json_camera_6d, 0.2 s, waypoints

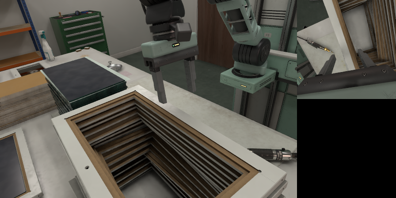R 65 -16 476, 20 92 34, -87 32 -36, 70. Camera 564, -10 -86 -50
{"arm": {"position": [0.065, -0.016, 0.476], "rotation": [0.445, 0.228, -0.866, -0.873, 0.325, -0.364], "gripper": 0.070}}

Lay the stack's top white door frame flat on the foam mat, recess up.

{"arm": {"position": [0.062, -0.009, 0.473], "rotation": [0.518, 0.193, -0.833, -0.829, 0.354, -0.433], "gripper": 0.070}}
